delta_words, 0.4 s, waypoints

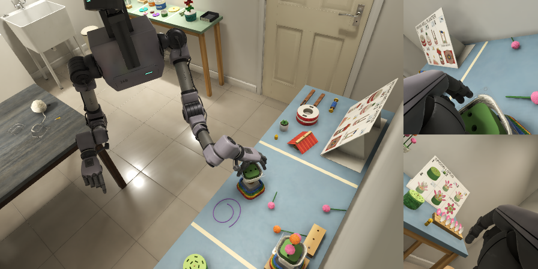R -546 932 609, 7 86 -50, 43 -48 -76, 32, tips 15 14 125, 23 79 126, 5 43 74, -11 40 66, -27 37 59. L 95 1001 693, 0 100 0, -95 0 -30, 96, tips 16 17 121, 26 -102 125, 5 -104 125, -16 -103 121, -39 -100 104. Base. Camera 1151, -9 73 68, 99 13 0

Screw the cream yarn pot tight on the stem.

R right 0 close 1t500500500i500500500m500500500r500500500l500500499 L right 0 tipaway 0 close 17t499491503i499505500m500518500r501507500l503511505
